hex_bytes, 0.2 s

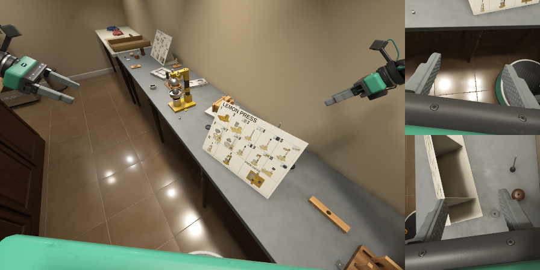R 455 294 458, -45 81 38, 77 13 63, 66. L -413 250 431, 68 69 25, 34 0 -94, 80. Base. Camera 700, 0 72 70, 100 0 0

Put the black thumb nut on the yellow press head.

769906971750739998669800800800800800800456800800800
